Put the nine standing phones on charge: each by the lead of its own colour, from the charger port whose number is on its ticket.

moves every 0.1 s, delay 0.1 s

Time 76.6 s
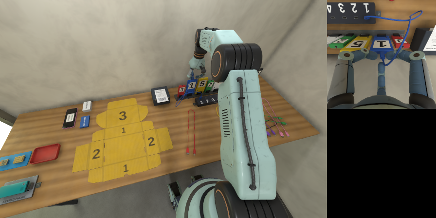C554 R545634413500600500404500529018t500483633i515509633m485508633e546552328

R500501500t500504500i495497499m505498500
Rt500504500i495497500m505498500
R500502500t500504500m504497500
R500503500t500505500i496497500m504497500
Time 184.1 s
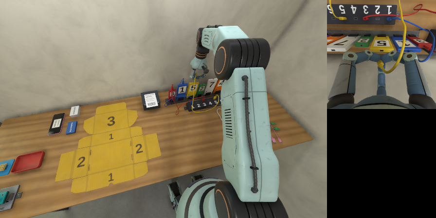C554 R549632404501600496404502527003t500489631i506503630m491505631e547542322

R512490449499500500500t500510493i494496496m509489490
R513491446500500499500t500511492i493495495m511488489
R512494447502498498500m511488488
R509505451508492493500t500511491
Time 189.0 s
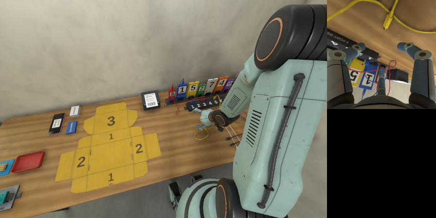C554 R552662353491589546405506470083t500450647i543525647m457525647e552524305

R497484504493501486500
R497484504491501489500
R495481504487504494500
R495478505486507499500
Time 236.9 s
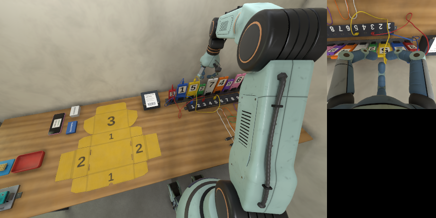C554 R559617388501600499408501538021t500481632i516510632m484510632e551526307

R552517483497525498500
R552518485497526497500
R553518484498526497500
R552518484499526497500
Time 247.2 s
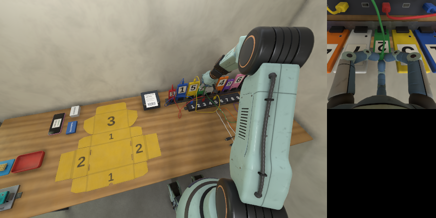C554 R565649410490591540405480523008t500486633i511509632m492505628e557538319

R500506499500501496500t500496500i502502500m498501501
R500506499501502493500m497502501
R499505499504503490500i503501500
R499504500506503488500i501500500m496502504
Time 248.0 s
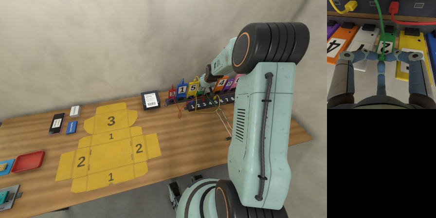C554 R565650409511584553404496526013t500482633i513511632m492504626e551535317

R500504501510498504500m494505508
R502504502509497506500
R502505502506497508500m493506509
R501505502505496511500m492506509
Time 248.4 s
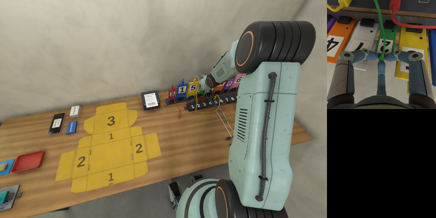C554 R565650410500577564404483521013t500482633i513511632m492505626e553535317

R501505502504495514500m491506510
R500506502503495515500t500502499i501497500m492504508
R499506502507497511500t500504498i498495498m498501504
R500506502509499506500m502498500
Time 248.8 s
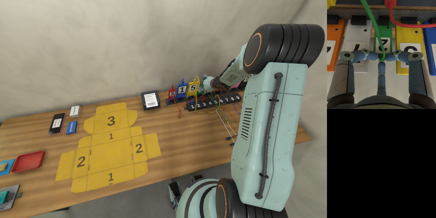C554 R564650410484571569407466514016t500484632i513509632m485509631e559537317

R501504502i497497498m505497499
R501502501501500501500
Ri498499499
R500501500500500500500
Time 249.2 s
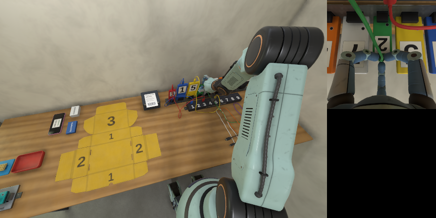C554 R565650410482567572408463512013t500485631i512507631m486508631e560538318

R500501500
R500501500
Rt500502499i497499498
Rm505497497
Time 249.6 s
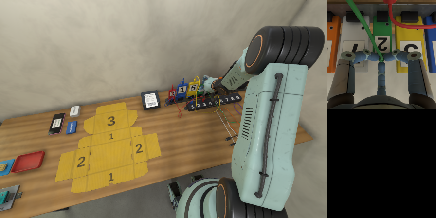C554 R564650410482567572408463512013t500485631i512507631m487508631e560538318

Rt500503499i496498498m506496497
Rm507496496
R500499500499500499500t500503498i495497497m508495495
R500493500498501496500t500504498
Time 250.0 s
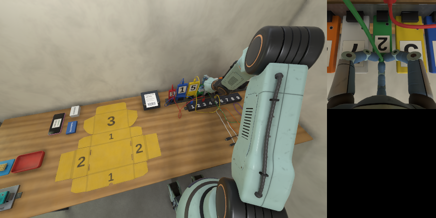C554 R564649410483567572408463512011t500486631i511507631m488507631e560537317

R499490501496503492500t500506497i493496496m508495495
R498490502493505486500t500507497i492495496m506496497
R499491503490506481500t500507496i492495495m506496497
R498493503486506480500t500507496i492494495
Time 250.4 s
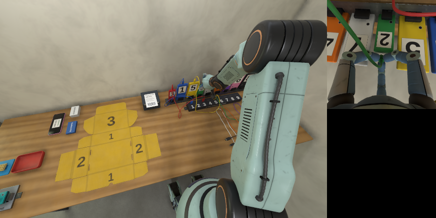C554 R565646411501575566403483520007t500487631i510506631m491505630e553533315

R496494502481507482500t500508495i491493493m507496495
R498493504477508485500m508496495
R498493504475508493500t500509494i490492492m508495494
R499494504473506501500t500510494i488492491m511494492
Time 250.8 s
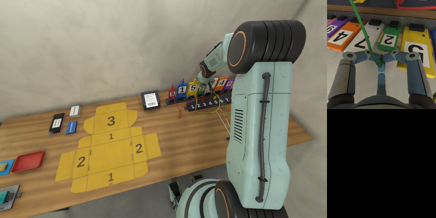C554 R565643411523589538406511531006t500488631i510506631m492505630e547536318

R499494504473504508500i487492490m512493491
R500495504475501513500
R500495503479498516500t500511493
R501497502486497514500
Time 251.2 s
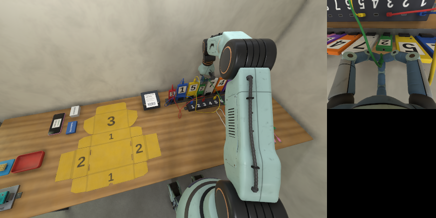C554 R564641412505600500404505528006t500488631i510506631m492505630e552552328

R501498500493498508500
Rt500510494i488492491m511493491
Rt500507496i491494494m508495494
R500501500
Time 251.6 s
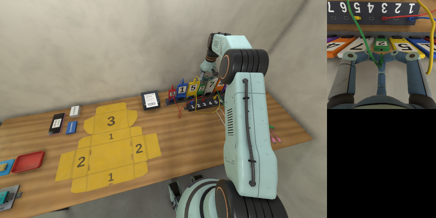C554 R564640412501600497404502527006t500488632i510506631m492505631e554557331

Rt500507495
hold
R500504499499500500500
R501510497497500500500
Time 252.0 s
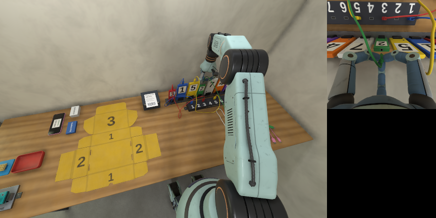C554 R564642412501600495404502527006t500488632i510507631m492505631e554557331

R501511498496500500500
R500508501
R499507501
R500506500
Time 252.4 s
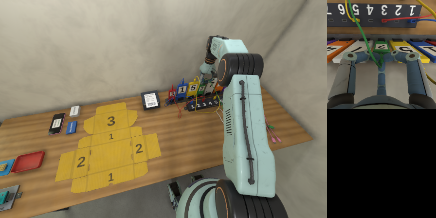C554 R564645411501600493404503527006t500488632i510507631m492505631e555562333

R500508499t500508495i490493493
R500510499t500509494i489492491m510494492
R500510500t500510493i487491490m512493491
Rt500511493i487491490
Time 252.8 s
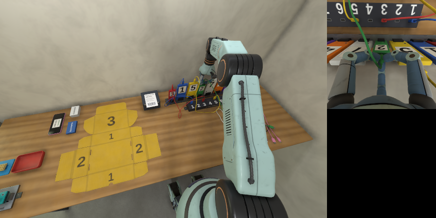C554 R564646412501600493404503527006t500488631i510507630m491505630e555562333

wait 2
R501504500t500513491i484489487m515491488
R501501500t500512492i485490488m515492489
R500500500t500504497i494496496m505497496
R500500500t500499500i501500500m499500500
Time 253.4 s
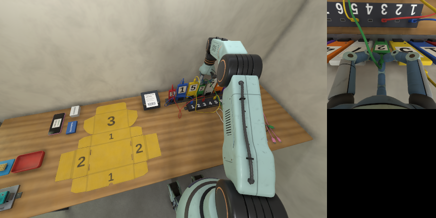C554 R564646411501600493404503527006t500488631i510507631m492505630e555562333

Rt500496500i503501500m497502500
Rt500496500i503502500m497502500
hold
Rm498501500
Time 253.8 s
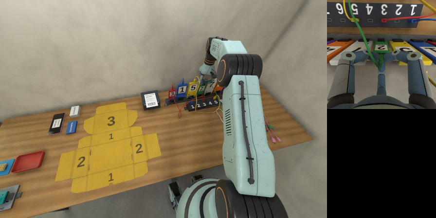C554 R564646411501600492404503527013t500484632i512508631m489507630e555562333

Rt500499500i502501501m497501501
Rt500499501m497502502
R500499500502500500500i502500501
R501498499503500501500t500499501i502500501m498501501
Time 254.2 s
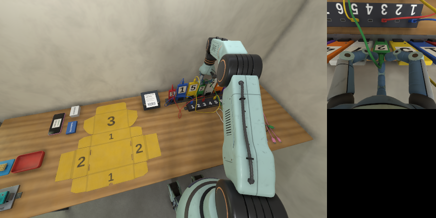C554 R564646411501600494404503527017t500483632i514509632m486508632e555561332

R501497498504500501500
R501498499505500500500t500505500i497498501m503498501
R500499500504500500500
Rt500505500i496497500m504498500
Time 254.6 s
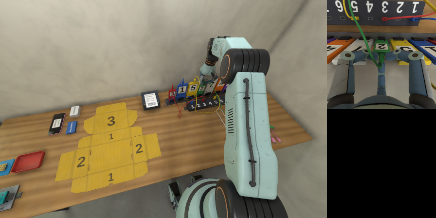C554 R564645411500600500404500527013t500486633i513508633m487508633e555555330

R500501500t500504500i496497500m505497500
Rt500499500i496497500m505497500
R500502500i498499500m502499500
Rt500507495i490495492m509494492
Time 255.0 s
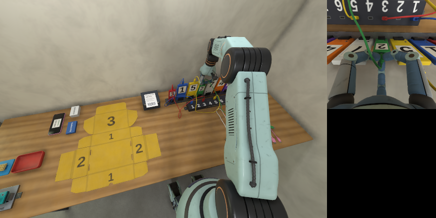C554 R564646411500600500404500527008t500487633i510505633m490505633e555555330

R500503500t500516488i481490482m518490482
Rt500521483i476487473m524487473
R500503500t500519484i476487474m524487474
R500504500t500519485
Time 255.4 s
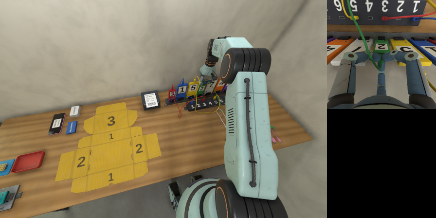C554 R564646411500600500404500527005t500489631i510505632m491505632e555556330

R500508500
R500512500
R500516500
R500518500
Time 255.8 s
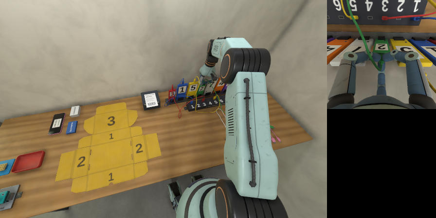C554 R564648412500600500404500527005t500489631i510505631m490506631e555556331

R501512500
R501508500t500515489i480489482m519489483
Rt500505497i492495495m508495495
R501507500t500499500i501500500m500500501
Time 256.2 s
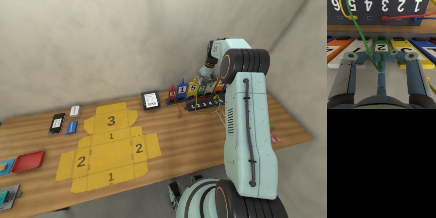C554 R564648411500600500404500527006t500489631i510506631m490506631e555556331

R501506500t500496500i502501500m498501500
R500505500t500494500i504503500m496502500
R500500500t500493501i506504500m494503500
R500497500i506504501m495503501
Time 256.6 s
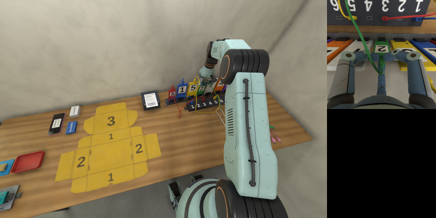C554 R564649411500600500404500527017t500483631i514508631m486508631e555557331

Rt500498501i503502501
R500499500t500499501
Rm500500501
hold
R500498500
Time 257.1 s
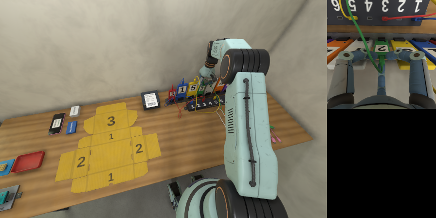C554 R564648411500600500404500527021t500481632i516510632m484509632e555556331

R500487500
R500474500
R501467498
R504465494
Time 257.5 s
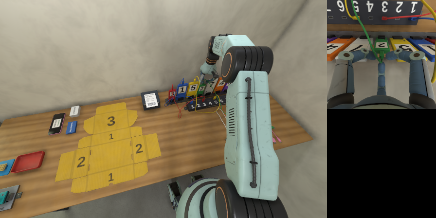C554 R564639411500600500404500527021t500481632i516510632m484509633e555552328

R511467482
R518471469499502500500
R523478460499509500500
R525485456498517499500t500498500i502501500m498501500
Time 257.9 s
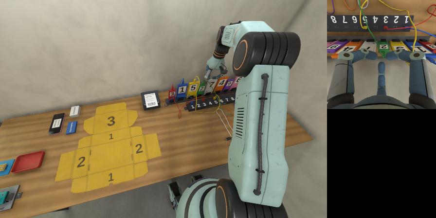C554 R573626396500600500407500536021t500481632i516510632m484509633e556538318

R525494455497529498500
R523501456497540498500m498501500
R521506458497545497500
R520507460496546496500
